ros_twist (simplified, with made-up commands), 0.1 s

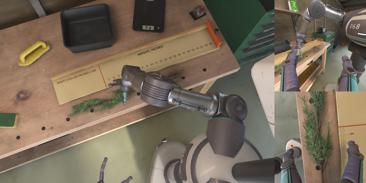R 411 -243 899, 27 18 -94, 56 -83 0, 83, tips 0 -58 92, 8 57 93, -8 57 93. L 319 74 1093, -35 -93 -9, -93 36 -6, 83, tips 0 50 96, 8 -49 97, -8 -49 97. Camera 251 81 1947, 8 -31 -95, -97 -24 0

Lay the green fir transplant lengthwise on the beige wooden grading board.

right_twist: {linear: {x: 0.000, y: 0.000, z: 0.000}, angular: {x: 0.00, y: 0.00, z: 0.00}}
right_gripper: {position: 0.083}
right_thumb: {thumb_x: 0.000, thumb_y: 0.000, thumb_z: 0.000}
right_index: {index_x: 0.000, index_y: 0.000, index_z: 0.000}
right_middle: {middle_x: 0.000, middle_y: 0.000, middle_z: 0.000}
left_twist: {linear: {x: 0.000, y: 0.000, z: 0.000}, angular: {x: 0.00, y: 0.00, z: 0.00}}
left_gripper: {position: 0.083}
left_thumb: {thumb_x: 0.000, thumb_y: 0.000, thumb_z: 0.000}
left_index: {index_x: 0.000, index_y: 0.000, index_z: 0.000}
left_middle: {middle_x: 0.000, middle_y: 0.000, middle_z: 0.000}
